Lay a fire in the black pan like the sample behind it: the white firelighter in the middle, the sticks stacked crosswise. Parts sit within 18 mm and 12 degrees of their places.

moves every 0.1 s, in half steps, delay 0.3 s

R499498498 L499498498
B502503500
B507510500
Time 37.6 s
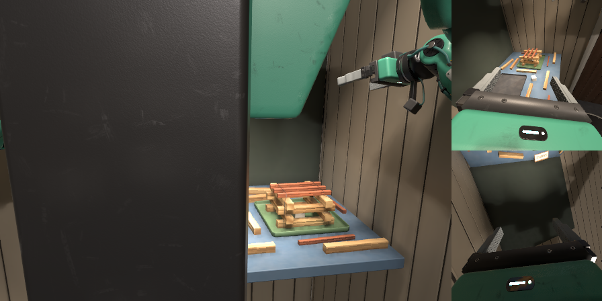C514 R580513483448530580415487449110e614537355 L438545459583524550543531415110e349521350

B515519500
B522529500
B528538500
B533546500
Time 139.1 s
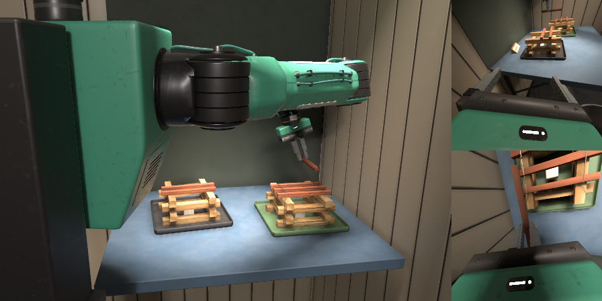C514 R564580552532594492406531486012e571511468 L383596508583524550543531415110e294572398

R402456483505538511500
R398462483505538511500
R398466483505538511500e482488517
R398470483505538511500
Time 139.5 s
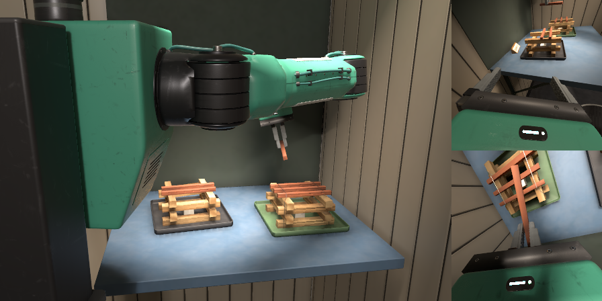C514 R545569549522597489404524513012e569508469 L383596508583524550543531415110e294572398

R396474483505538511500
R394480484507538511500
R394488484507538511500
R396496483505536511500
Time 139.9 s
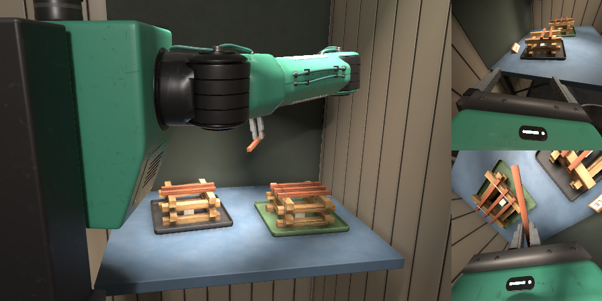C514 R524562546512599488409516539012e566506472 L383596508583524550543531415110e294572398

R396506485505538511500
R401522486505538511500
R405540485507538511500e471520523
R418558487507538511500
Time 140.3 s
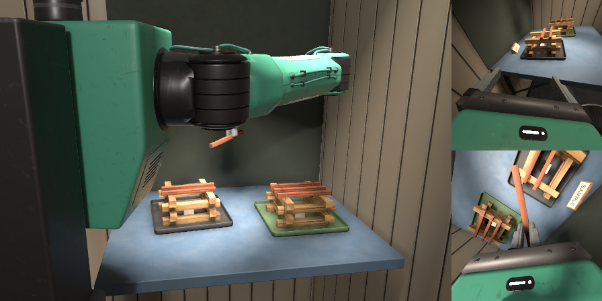C514 R501560543502600491422507562012e562506477 L383596508583524550543531415110e294572398

R433574490507538511500
R450586493505536511500
R465594495507536511500
R479590498507534509500
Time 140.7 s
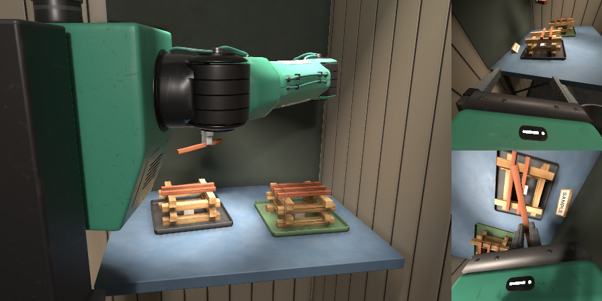C514 R482568540494600496442500581012e556511481 L383596508583524550543531415110e294573398

R489578497506530507500
R496562499504520505500
R499548498504512505500
R502532499
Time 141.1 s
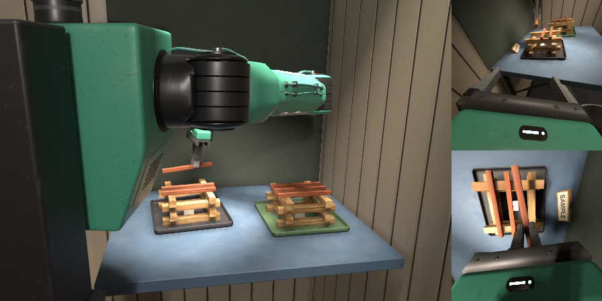C514 R473587539487599503465493593012e555521482 L383596508583524550543531415110e294573398

R503520497
R501508498
hold
hold
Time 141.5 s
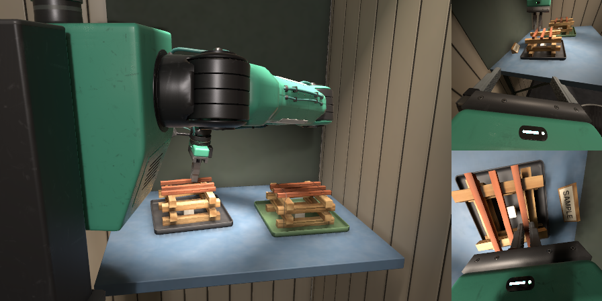C514 R472598539484598506475490596012e555527480 L383596508583524550543531415110e294573398

R501500498
R501496498499500498514
hold
R499496498500500500500
hold
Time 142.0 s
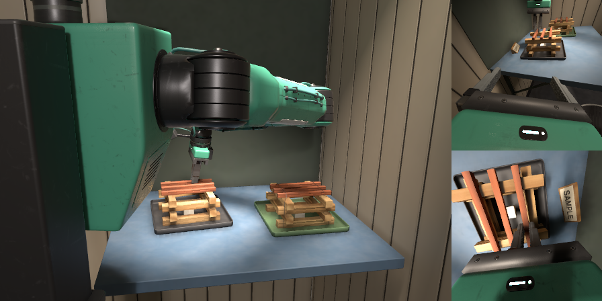C514 R473598540484598507475489596012e555528480 L383596508583524550543531415110e294573398

R501494498
R503478497e502482501
R505458496
R504436491
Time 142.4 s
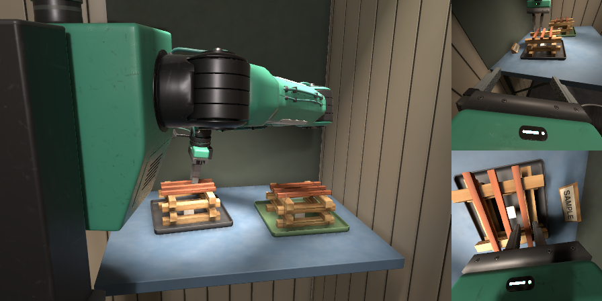C514 R472598540484599506475490596026e555528480 L383596508583524550543531415110e294573398

R505422480500500500540
R508414461500500500540
R511414443500500500534
R513422436
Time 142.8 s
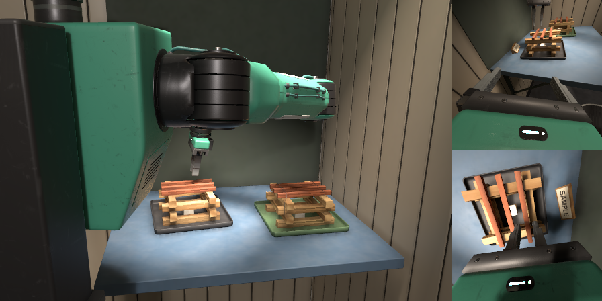C514 R473589538484599506475490596026e556523480 L383596508583524550543531415110e294573398

R513432440
R510446454498500501500
R507462465
R503480481
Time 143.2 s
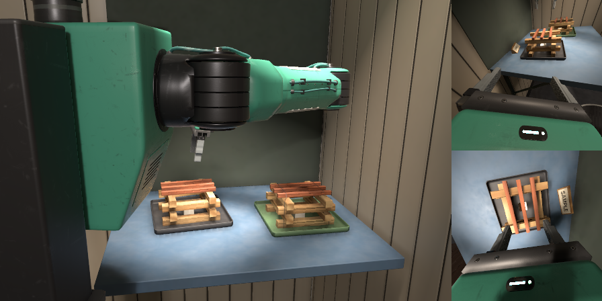C514 R475572527484599507475489596070e563515476 L383596508583524550543531415110e294573398

hold
hold
hold
R501498498
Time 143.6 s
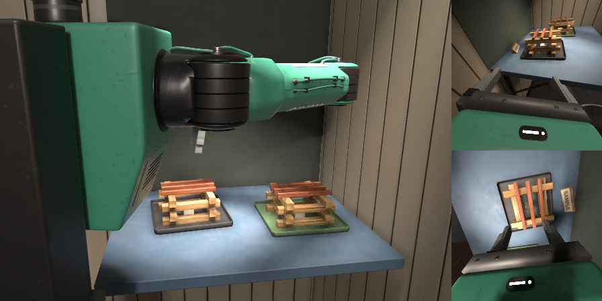C514 R476565522484599506475490596070e566512472 L383596508583524550543531415110e294573398

hold
R503498497
hold
hold
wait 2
